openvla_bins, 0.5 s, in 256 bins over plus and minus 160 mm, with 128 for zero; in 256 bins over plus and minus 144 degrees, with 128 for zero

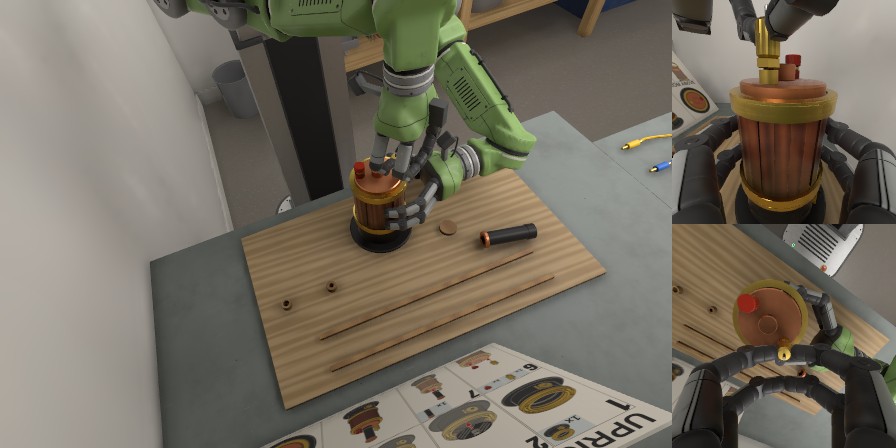R 108 -88 580, 13 57 81, 58 -71 40, 10, tips 19 -12 130, 18 14 130, -18 6 129, -18 -6 129. L 77 -48 662, -92 38 -6, -34 -74 57, 79, tips 18 45 146, 18 -50 147, -18 -50 146, -18 45 146. Base. Camera 620, -13 -57 -81

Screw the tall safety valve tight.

115 133 128 135 159 173 0 128 128 128 128 128 128 128 128 128 128 128 128 128 128 128 128 128 128 130 128 128 128 128 128 128 128 128 128 128 128 128 128 128 128
